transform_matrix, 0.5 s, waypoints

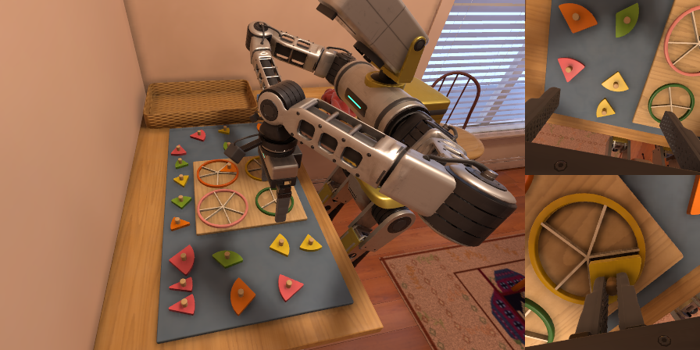R 299 -95 901, 0 -1 -100, -52 -85 1, 11. L 400 239 1076, 0 0 -100, 0 -100 0, 110. Base. Camera 531 640 1497, -19 -73 -66, -97 22 4
right matrix: 0.855 -0.519 0.000 0.299 -0.519 -0.855 -0.007 -0.095 0.004 0.006 -1.000 0.901; gripper: 0.011
left matrix: 1.000 0.001 -0.001 0.400 0.001 -1.000 -0.001 0.239 -0.001 0.001 -1.000 1.076; gripper: 0.110
base: 0.000 0.000 0.000

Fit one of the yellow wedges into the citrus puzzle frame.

right matrix: 0.852 -0.524 0.003 0.299 -0.524 -0.852 -0.007 -0.095 0.006 0.004 -1.000 0.890; gripper: 0.000
left matrix: 1.000 0.001 0.000 0.400 0.001 -1.000 -0.001 0.238 0.000 0.001 -1.000 1.076
base: -0.001 0.000 0.000
